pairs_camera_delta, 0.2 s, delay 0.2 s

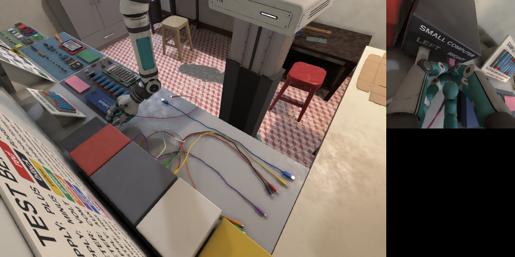R -368 -36 821, -75 63 20, -38 -66 65, 17, tips 0 -21 147, 12 -5 147, 5 6 145, 12 -17 93, -9 -4 147. Base. Camera 669, -3 -60 -80

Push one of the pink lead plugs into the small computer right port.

position x=+2 y=-1 z=+0 rotation rx=-0.3 ry=+0.6 rz=-0.4 grip=-2 thumb thumb_x=+0 thumb_y=+0 thumb_z=+0 index index_x=-1 index_y=+0 index_z=+0 middle middle_x=-1 middle_y=-2 middle_z=-1 ring ring_x=+0 ring_y=+0 ring_z=+0 little little_x=+3 little_y=+2 little_z=-2 | base forward=+0 left=+0 turn_left=+0.0
